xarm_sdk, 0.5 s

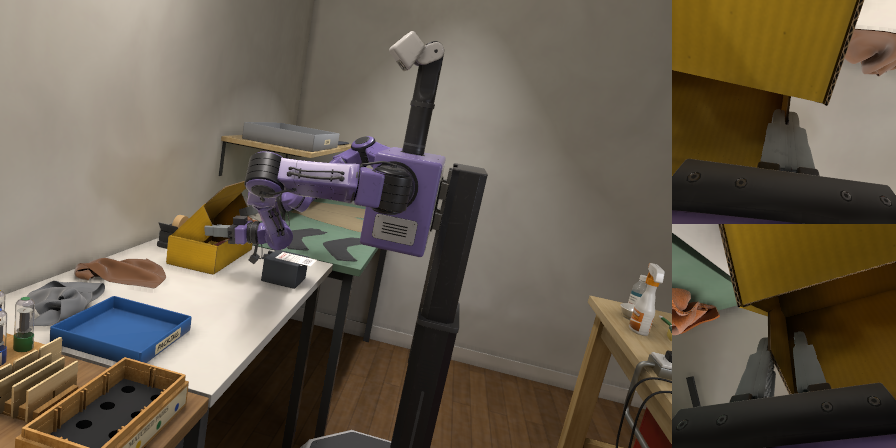R 603 -237 136, 90 -2 -43, 6 100 6, 24. L 594 55 129, 99 8 -14, -9 99 -5, 2. Base. Camera -62 1491 554, 19 -96 -22, -96 -22 17
right.set_servo_cartesian([602.7, -236.6, 135.6, 171.4, 64.5, 169.0])
right.set_gripper_position(218)
left.set_servo_cartesian([594.1, 55.1, 129.3, -158.9, 81.4, -153.9])
left.set_gripper_position(21)
base.move(0.0, 0.0, 0.0)

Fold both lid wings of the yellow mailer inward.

right.set_servo_cartesian([571.9, -235.0, 153.3, 172.2, 63.5, 170.0])
left.set_servo_cartesian([594.2, 54.9, 129.0, -158.4, 81.4, -153.6])
left.set_gripper_position(28)
